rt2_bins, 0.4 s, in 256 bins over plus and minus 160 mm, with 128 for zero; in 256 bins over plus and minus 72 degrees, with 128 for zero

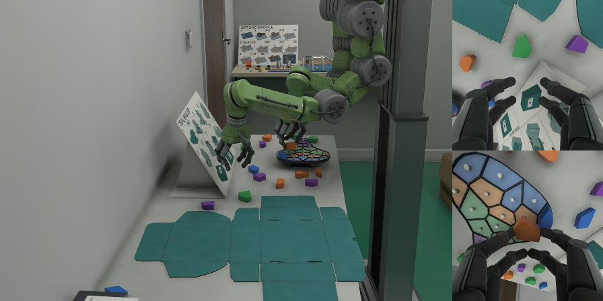R 283 -29 95, 13 -20 -97, 86 51 1, 37, tips 18 -26 146, 18 27 146, -18 8 141, -18 -8 141. L 482 241 115, 9 -21 -97, 91 41 -1, 39, tips 19 28 146, 18 -28 146, -18 -28 146, -18 28 147. Base. Camera 440 1956 769, 4 -94 -34, -100 -3 -3

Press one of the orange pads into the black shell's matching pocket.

0 127 129 127 128 129 127 210 128 128 128 128 128 128 128 128 128 128 128 128 128 128 128 128 128 128 176 128 128 128 128 128 128 128 128 128 128 128 128 128 128 128
